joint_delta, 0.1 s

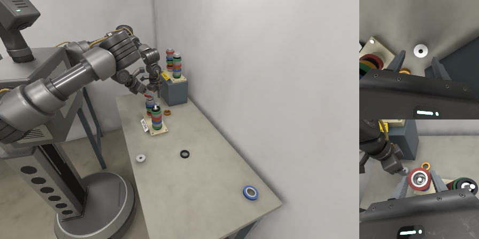R joints 114 -13 -105 109 -66 -29 4, 489 141 188, 62 34 -71, 48 -88 0, 57. L joints 103 33 -116 99 -70 8 111, 535 272 64, -1 0 -100, 69 73 -1, 68. Torso joints 698. Base. Camera 457 -729 667, 19 76 -62, 97 -23 1

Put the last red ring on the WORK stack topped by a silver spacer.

R488495490499503486500490 L494507505499500490535500 B500500500
